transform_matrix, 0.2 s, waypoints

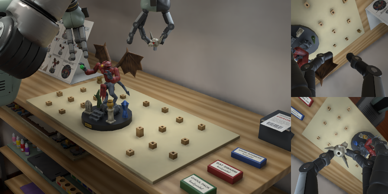R 562 -159 328, -12 -12 -99, -73 68 0, 22, tips 0 -20 144, 23 78 145, 0 19 146, -23 82 143. L 493 158 270, 37 17 -91, 57 73 37, 31, tips 0 25 145, 23 -103 129, 0 -23 147, -23 -103 129. Base. Camera -264 -1044 638, 61 69 -39, 75 -66 0
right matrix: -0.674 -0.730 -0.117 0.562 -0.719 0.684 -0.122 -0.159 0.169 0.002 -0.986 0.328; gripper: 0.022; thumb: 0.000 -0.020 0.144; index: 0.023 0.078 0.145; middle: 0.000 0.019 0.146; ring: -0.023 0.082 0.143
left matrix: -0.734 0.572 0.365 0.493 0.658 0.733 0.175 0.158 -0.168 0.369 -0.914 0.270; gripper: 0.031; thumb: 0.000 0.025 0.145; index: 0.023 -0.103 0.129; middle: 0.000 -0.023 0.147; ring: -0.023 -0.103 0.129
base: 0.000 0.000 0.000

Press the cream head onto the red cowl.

right matrix: -0.664 -0.739 -0.113 0.557 -0.728 0.674 -0.128 -0.145 0.171 -0.003 -0.985 0.389; gripper: 0.008; thumb: 0.000 0.010 0.128; index: 0.023 0.079 0.145; middle: 0.000 -0.028 0.115; ring: -0.023 0.082 0.144
left matrix: -0.563 0.762 0.319 0.534 0.826 0.523 0.209 0.194 -0.007 0.382 -0.924 0.238; gripper: 0.030
